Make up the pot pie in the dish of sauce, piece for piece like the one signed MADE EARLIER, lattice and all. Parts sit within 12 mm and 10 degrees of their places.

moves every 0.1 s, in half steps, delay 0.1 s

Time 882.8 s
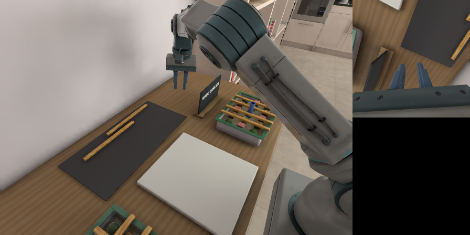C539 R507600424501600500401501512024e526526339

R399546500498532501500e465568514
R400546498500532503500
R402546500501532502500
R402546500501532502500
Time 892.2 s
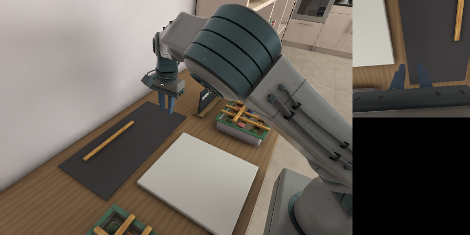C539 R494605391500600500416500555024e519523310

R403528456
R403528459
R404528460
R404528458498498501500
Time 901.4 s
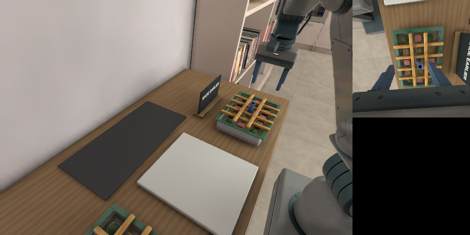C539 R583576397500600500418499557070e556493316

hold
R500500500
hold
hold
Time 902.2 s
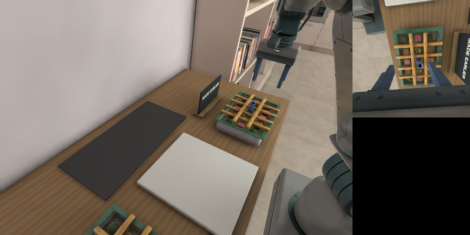C539 R583576397500600500418500557070e556493316

hold
hold
hold
hold
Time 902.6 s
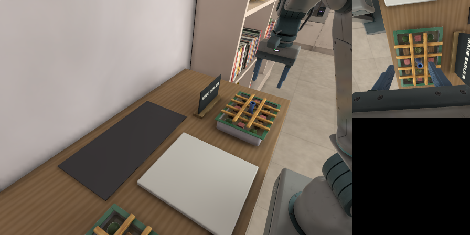C539 R583576397500600500418500557070e556493316

done
